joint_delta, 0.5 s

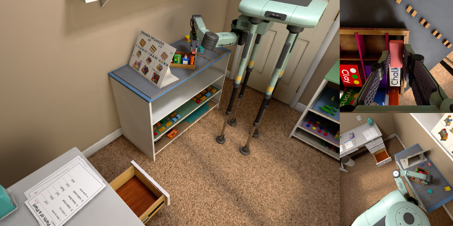R joints -84 101 79 135 75 90 11, 546 87 848, 0 0 -100, -89 -46 0, 24. Torso joints 593. Base. Camera -256 1574 1695, 42 -59 -69, -81 -58 1

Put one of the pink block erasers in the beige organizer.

R499500500498501501503491 B500500500
